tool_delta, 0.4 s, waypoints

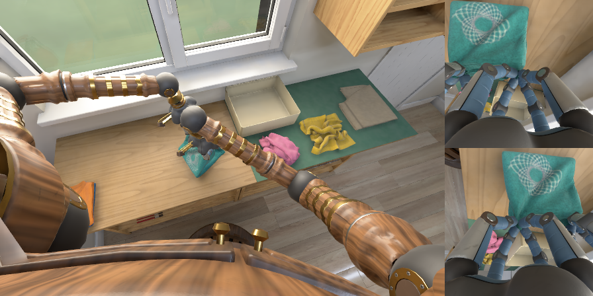R -49 769 416, 13 97 19, 11 -21 97, 13, tips 0 -17 176, 13 0 172, 1 15 176, -8 -1 176. L -129 770 530, 21 97 9, -97 20 14, 1, tips 0 11 178, 18 1 174, 2 -9 178, -6 0 179. Base. Camera 1766, 0 88 47, 100 0 0

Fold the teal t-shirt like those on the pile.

R517486453500499500487t500520487i481500487m499469477r531501476 L518514451500500500499t500476483i475500482m498536472r537500469 B500500501
